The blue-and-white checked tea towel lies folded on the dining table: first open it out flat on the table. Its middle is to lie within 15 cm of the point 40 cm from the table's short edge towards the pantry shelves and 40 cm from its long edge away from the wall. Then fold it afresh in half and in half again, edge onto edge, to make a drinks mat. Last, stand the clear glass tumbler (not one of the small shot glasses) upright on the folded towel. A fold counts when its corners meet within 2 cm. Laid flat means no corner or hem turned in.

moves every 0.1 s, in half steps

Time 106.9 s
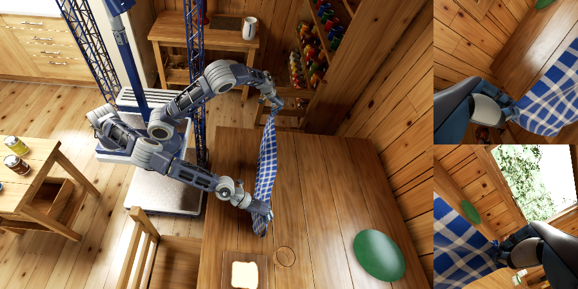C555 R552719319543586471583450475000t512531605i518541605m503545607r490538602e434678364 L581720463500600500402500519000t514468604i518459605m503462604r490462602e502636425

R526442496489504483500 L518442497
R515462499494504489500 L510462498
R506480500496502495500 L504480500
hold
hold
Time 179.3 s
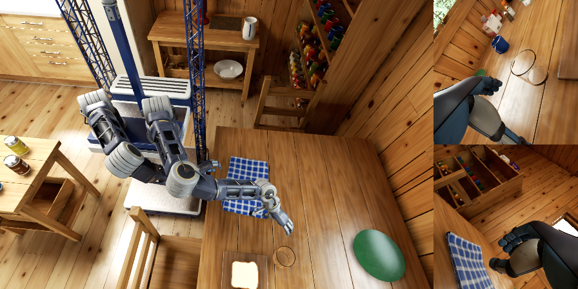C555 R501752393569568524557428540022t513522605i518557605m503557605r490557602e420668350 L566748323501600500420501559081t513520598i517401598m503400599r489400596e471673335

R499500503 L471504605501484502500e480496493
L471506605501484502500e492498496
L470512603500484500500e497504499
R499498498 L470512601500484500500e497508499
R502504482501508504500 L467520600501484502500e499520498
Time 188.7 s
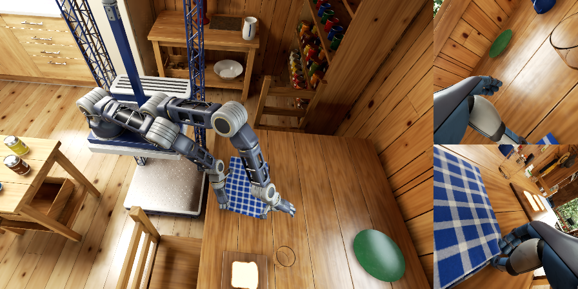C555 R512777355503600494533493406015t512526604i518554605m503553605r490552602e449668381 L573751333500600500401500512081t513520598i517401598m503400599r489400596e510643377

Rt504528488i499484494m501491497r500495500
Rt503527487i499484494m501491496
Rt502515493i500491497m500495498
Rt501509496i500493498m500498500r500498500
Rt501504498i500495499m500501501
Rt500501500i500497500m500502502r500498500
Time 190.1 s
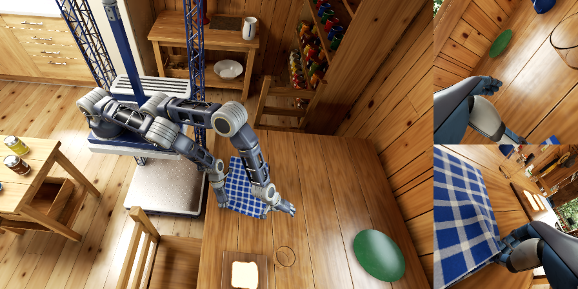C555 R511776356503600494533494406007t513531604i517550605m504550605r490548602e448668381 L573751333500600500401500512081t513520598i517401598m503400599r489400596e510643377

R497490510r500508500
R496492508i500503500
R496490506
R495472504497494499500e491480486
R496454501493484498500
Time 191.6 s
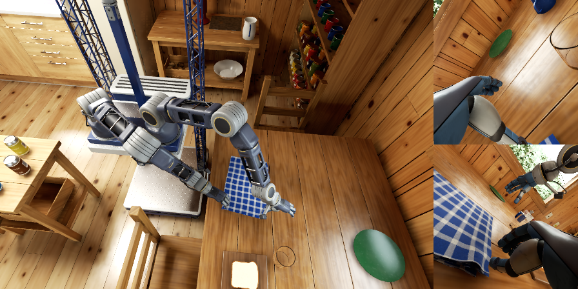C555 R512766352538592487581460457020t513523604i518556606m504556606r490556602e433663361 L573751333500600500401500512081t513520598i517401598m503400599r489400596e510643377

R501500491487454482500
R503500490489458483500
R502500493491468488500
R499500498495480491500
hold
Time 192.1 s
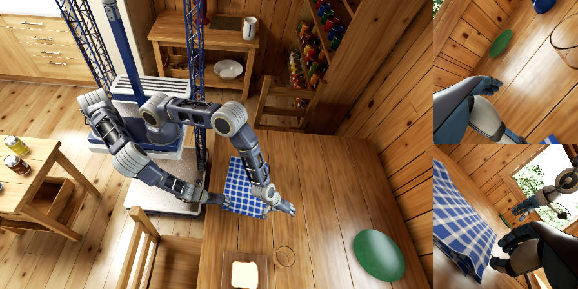C555 R513767350552585493584447488020t513523604i518556606m504556606r490556602e424672352 L573751333500600500401500512081t513520598i517401598m503400599r489400596e510643377

R498498501499498498500
hold
hold
R488482490501500508500 L486500508500510500500t500496502i500507504m500507504r500508505
R476466477501500519500 L471502515500522500500t500488506i500511507m500512506r500512506
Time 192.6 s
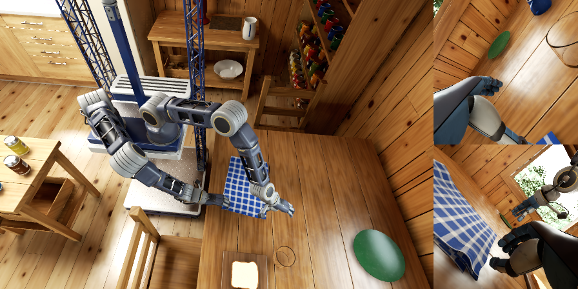C555 R511765348549587494586450489020t513523604i518556606m504556606r490556602e423670351 L571751334500600500402500518081t513519599i517404600m503404602r489404599e510642377

R466452460502500527500 L461504521500532500500i500511506m500512505r500513505
R459446447504500533500 L455506523500538500500i500512504m500512502r500512502
R456446435504500535500 L452506525500540500500t500488502i500511502m500510501r500513500
R459454436505500530500 L451506523498540501500t500490501i500511501m500513500r500512500
R467468446502500523500 L453504522498540501500i500512500m500512500r500512500
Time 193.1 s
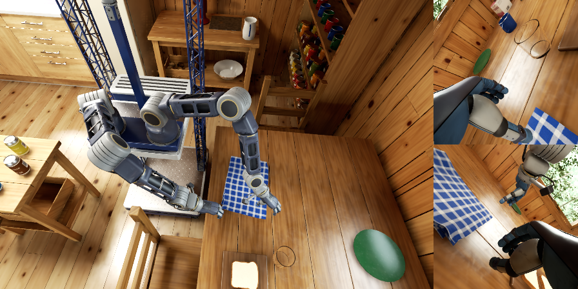C555 R500753333523597497596477488020t513523604i518556606m504556606r490556602e413653348 L559754340500600500414500550066t513501605i517422606m503423605r489424602e515639391

R477478462502500516500 L453506522500540500500t500489500i500511500m500512500r500512500
R489486481 L452508520500540500500t500489500i500511500m500512500r500512500e521514567
R495494493499500503500 L452508520500540500500t500489500i500511500m500512500r500512500
L453510522500540500500t500490500i500512500m500512500r500512500
R500498504 L451512518501540502500t500490500i500513500m500512500r500510500
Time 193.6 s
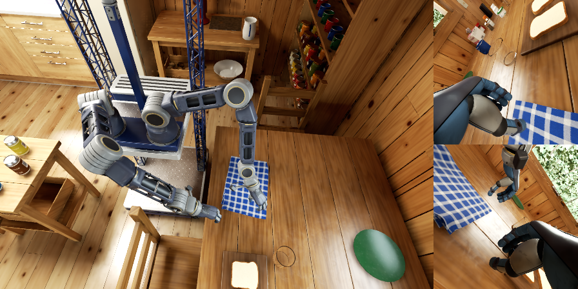C555 R498751329518598498598482488020t513523604i518556606m504556606r490556602e407653345 L546756345500600500438500579033t513486605i517440606m503442605r489443602e520641409

L449514517505540502500t500490500i500506500m500505500r500505500
L448514515508538504500t500489500i500505500m500504500r500503500
L448518515510538503500t500495499i500505499m500503499
L445520514511538502500t501483494i500513496m501507498
L447520512511538502500t500495499i500504499m500502500
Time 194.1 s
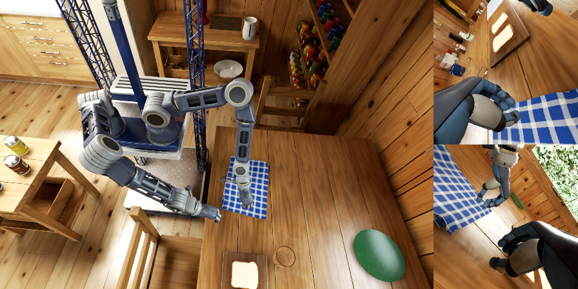C555 R498751329518598498598482488020t513523604i518556606m504556606r490556602e408653345 L532762349500600509470491595005t513470602i517454604m504450604r489447602e521643411

L446522510510538503500t501486496i500506498m500503499
L446524510510538503500t499505502i500496502m500498501
L446522510511538502500t499506502i500494502m500498501
L446522510512538504500m500497501
L449522511511536502500
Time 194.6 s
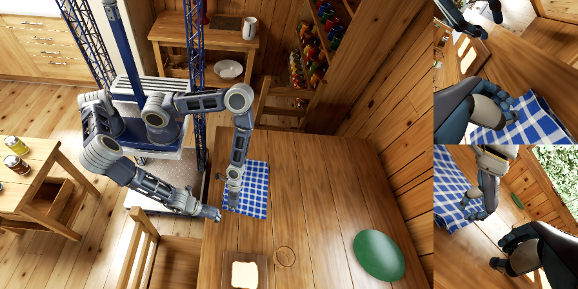C555 R498751329518598498598482488020t513523604i518556606m504556606r490556602e408653345 L518768352502598519506481598012t512473604i517449606m503448605r489447602e521644405

L459516509509528501500
L470510505505520502500
L484504504503512501500
L494500502
hold
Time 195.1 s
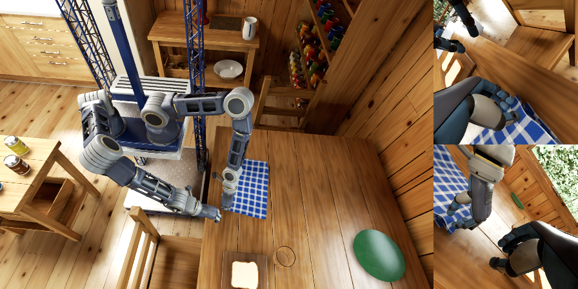C555 R498751329518598498598482488020t513523604i518556606m504556606r490556602e408653345 L513771353505597522519477596013t512473604i517448606m503448605r489447602e520645401

hold
L501508497499498503500
L500516496498498505500
L499520498498498505500
L500518500
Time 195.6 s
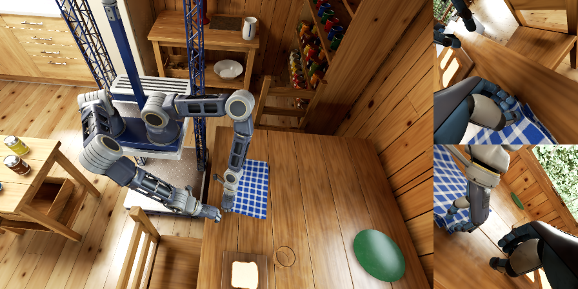C555 R498751329518598498598482488020t513523604i518556606m504556606r490556602e408653345 L513774352501598521518479596013t512473604i517448606m503448605r489447602e522650402

L498514501
L498508501
hold
L499502503
L498502507
L498500511
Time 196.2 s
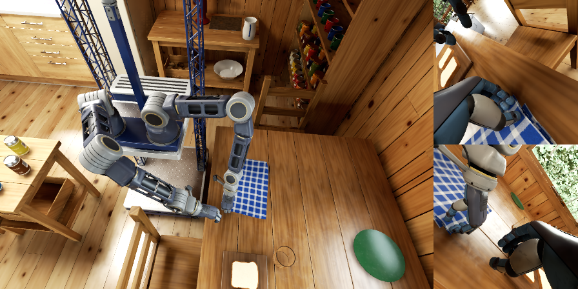C555 R498751329518598498598482488020t513523604i518556606m504556606r490556602e408653345 L513776352501598521518479596012t512473604i517449605m503449605r489447602e522652402

L497500516i501498500
L498500518m500499501
L497500520
L497500520i500498500
L498500518
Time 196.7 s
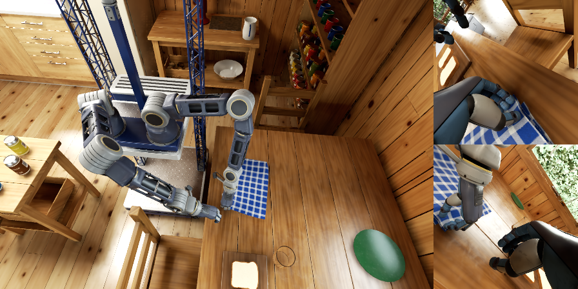C555 R498751329518598498598482488020t513523604i518556606m504556606r490556602e408653345 L513776356501598521518479596013t512473604i518448605m503448605r489447602e523651405

L499502515498500501500
L499502513484500504500
L498502511474500505500
L499502509480500503500i500500501
hold
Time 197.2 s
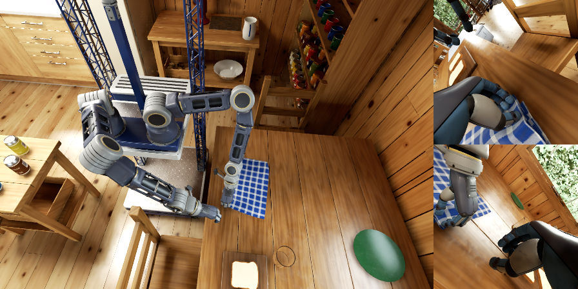C555 R498751329518598498598482488020t513523604i518556606m504556606r490556602e408653345 L513776358499600508519492598013t512474604i518447605m503448605r489447602e525659421

hold
hold
Lm500498500
L499498503
L499492503
L498486505499502498500m500499501
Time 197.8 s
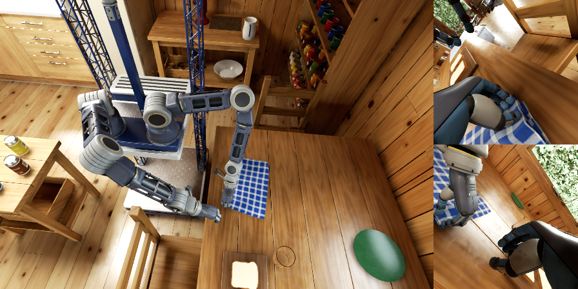C555 R498751329518598498598482488020t513523604i518556606m504556606r490556602e408653345 L513776358499600508519493598014t512474604i518447606m503447605r489447602e525659422

L490478508496510491500
L486478509496516484500m500501500
L489486506
hold
hold
Lm500496500r500497500
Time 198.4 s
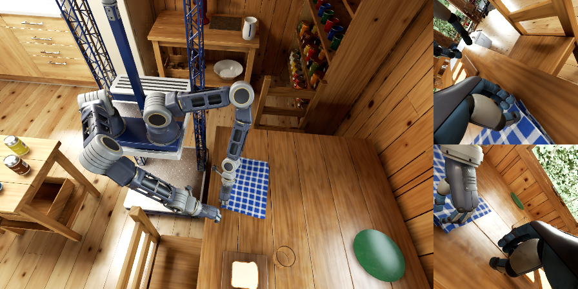C555 R498751329518598498598482488020t513523604i518556606m504556606r490556602e408653345 L511772359507600506526493596014t512474604i518447606m503447605r489447602e524654422

Lm500489500r501488500
Lm500489500r501483502
Lm500488500r501482502
Lm500489500r500482500
Lr499482498
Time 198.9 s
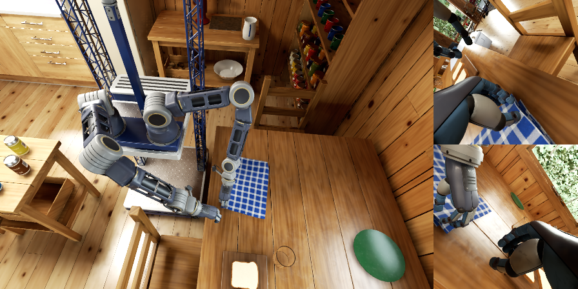C555 R498751329518598498598482488020t513523604i518556606m504556606r490556602e408653345 L511772359506600506526493596022t512474604i518447606m503432606r490426604e524654422

hold
hold
hold
L495504504496500491500
L491510505495500481500e502508493
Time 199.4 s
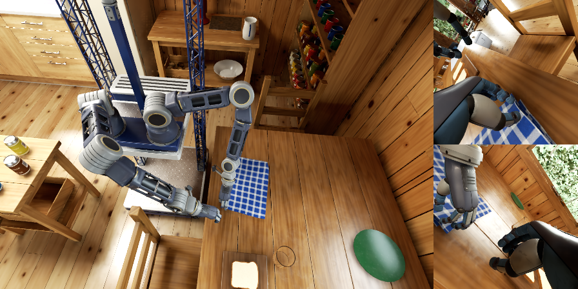C555 R498751329518598498598482488020t513523604i518556606m504556606r490556602e408653345 L511773359509599505525493596024t512474604i518447606m503428605r489413602e525655422

L491512505495498481500e503510490
L493512505496498484500i500501500e503510486
L497510503e503510490
L499508503e502510499
L498506501
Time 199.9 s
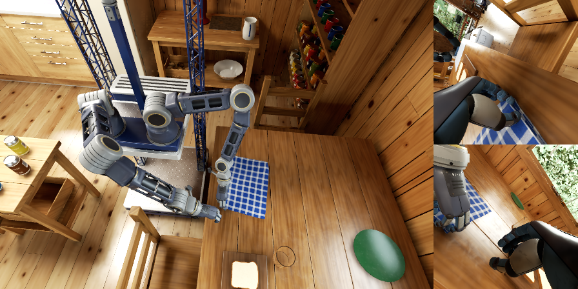C555 R498751329518598498598482488020t513523604i518556606m504556606r490556602e408653345 L511776360520598502524493597023t512474604i518448606m503428605r489413602e525657420

L498506501
hold
L499504503i500499500
hold
hold
L499498503
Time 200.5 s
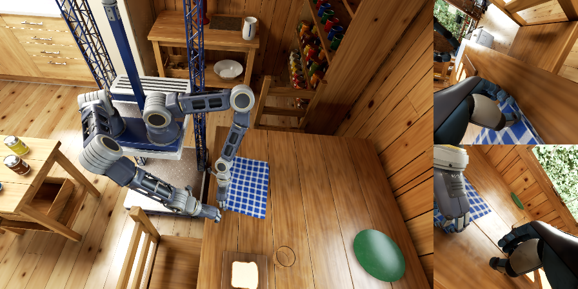C555 R498751329518598498598482488020t513523604i518556606m504556606r490556602e407653345 L510776359520598502524494597023t512474604i518449605m503429605r489413602e525658420

L497492503
L494492502500492500500
L494494500500486500500
L496502500
L498506501
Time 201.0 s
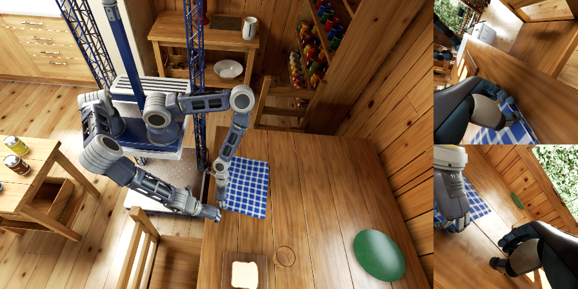C555 R498751329518598498598482488020t513523604i518556606m504556606r490556602e408653345 L510776359520598503518493598023t512474604i518448606m503428605r489413602e525657419

L499506503500498500500
L499504503
L499504503
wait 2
Lm500512500
L500504504502500499500m500511501
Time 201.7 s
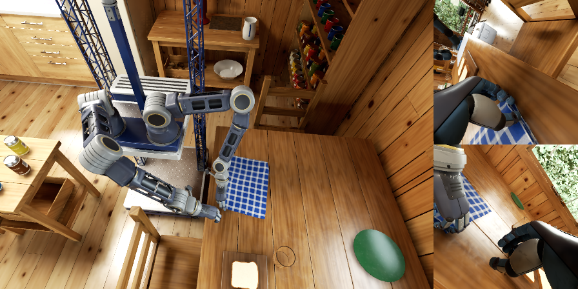C555 R498751329518598498598482488020t513523604i518556606m504556606r490556602e407653345 L509776359520598503517494598022t512474604i518449605m503430605r489413602e525658419

Lm500511501
Lm500511500
hold
hold
hold
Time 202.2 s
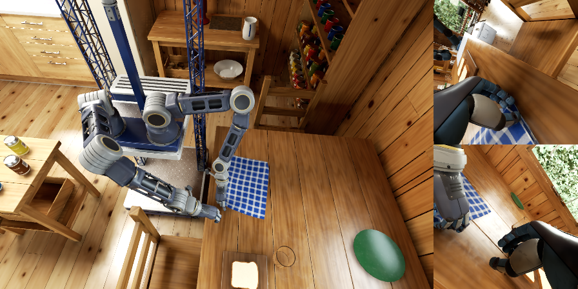C555 R498751329518598498598482488020t513523604i518556606m504556606r490556602e407653345 L509777359520598503517493598015t512474604i518449605m503444606r489413602e525658418

hold
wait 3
Lm500508500r500510500
Lr500518502
Lr499518501
Lr499515501
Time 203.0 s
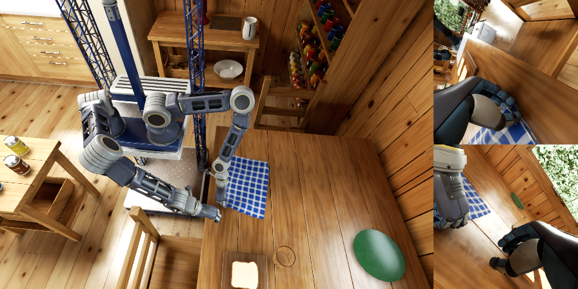C555 R498751329518598498598482488020t513523604i518556606m504556606r490556602e408653345 L509777359520598503517493598013t512475605i518450605m503450606r489431603e525658418

Lr500515499
Lr501514499
Lr501513499
hold
hold
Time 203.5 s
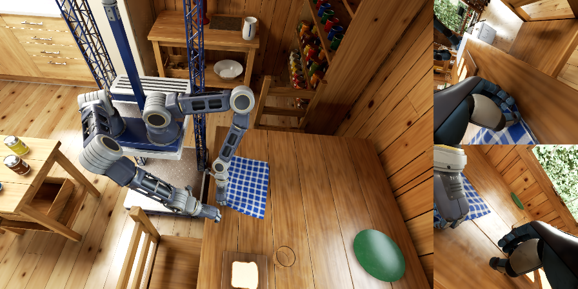C555 R498751329518598498598482488020t513523604i518556606m504556606r490556602e408653345 L509777359520598503517493598012t512475605i518450605m503450606r489449603e525658418

L500504504503508501500
L501502504507518502500
L501502504507522502500
L500504506503520501500
L501504508495512504500
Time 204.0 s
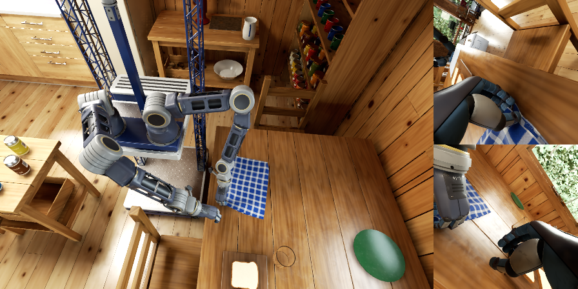C555 R498751329518598498598482488020t513523604i518556606m504556606r490556602e408653345 L510777359520598503532491594011t513475604i518450605m503451606r489450602e525656417

L500504506487504505500
L500506506485500506500
L500504506485500506500
hold
L499506503496500501500
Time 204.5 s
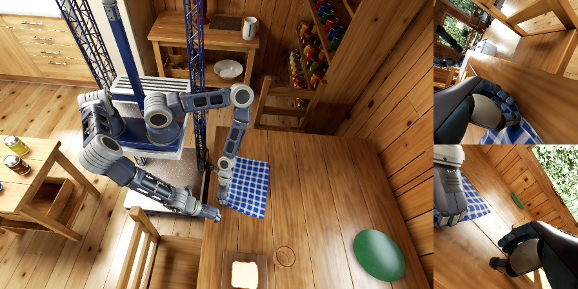C555 R498751329518598498598482488020t513523604i518556606m504556606r490556602e407653345 L510777359516598492533502595012t512475604i518449605m503451606r489450602e525664432

hold
hold
Lt500505500
Lt498518500
L501504504t497524500
hold
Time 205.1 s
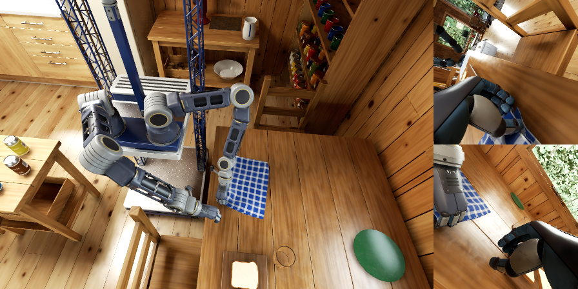C555 R498751329518598498598482488020t513523604i518556606m504556606r490556602e407653345 L510777359516598492532502595026t509489605i518448606m503453605r489450602e525665432

hold
hold
hold
hold
hold
L501502504498500507500
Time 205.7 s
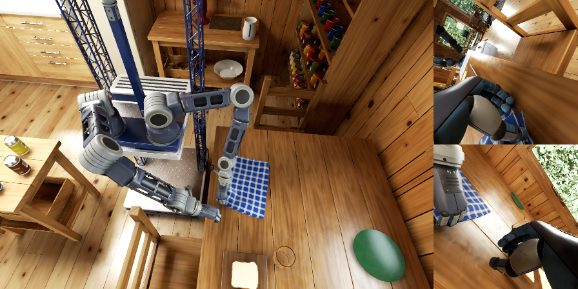C555 R498751329518598498598482488020t513523604i518556606m504556606r490556602e407653345 L510777359515598492532503595034t508497604i518448605m503454605r489450602e525665433

L503500503496498512500
L504500505493498515500
L506500504494498517500
L506500504494498517500
L504500505493498515500
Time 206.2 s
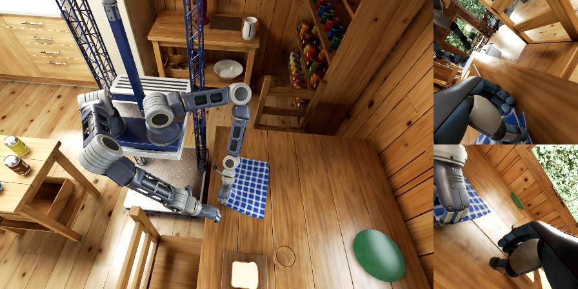C555 R498751329518598498598482488020t513523604i518556606m504556606r490556602e407653345 L510776359502599488530510595034t508498604i518448606m503453605r489450602e524671442

L501500504495498510500
L501502504t501502500
hold
hold
Lt504484500i500504500m501491499r500490500
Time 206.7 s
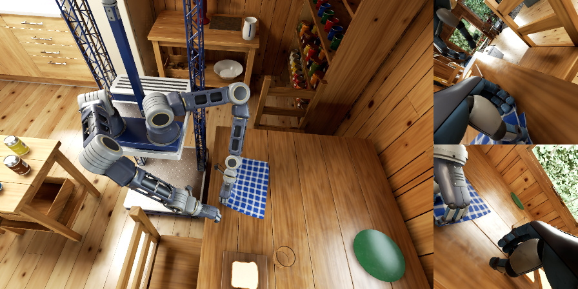C555 R498751329518598498598482488020t513523604i518556606m504556606r490556602e408653345 L511776360498599487529513595034t508497604i518448606m503453605r489450603e523674445

Lt504479500r501487501
Lm501490500r501482503
Lm500487501r500482501
Lm500487501r500483500
Lm499487500r500485498
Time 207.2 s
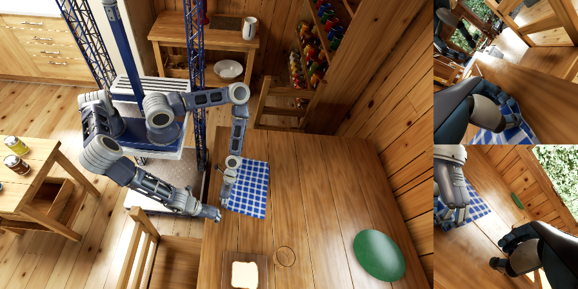C555 R498751329518598498598482488020t513523604i518556606m504556606r490556602e408653345 L511776360498599487529513595022t512477604i518452606m504434606r490423604e523674446

Lm500490500r500489498
hold
Lm500497500
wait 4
L498502501
L499502503
L499502509
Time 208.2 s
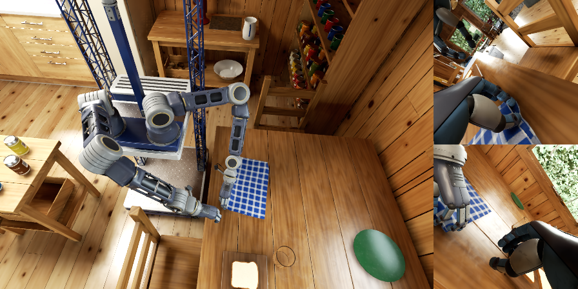C555 R498751329518598498598482488020t513523604i518556606m504556606r490556602e407653345 L511776360498599487528513595025t512476604i518452606m503426605r490415602e523675446

L499502513
L500502517
L500500517
L500500517
L500500517
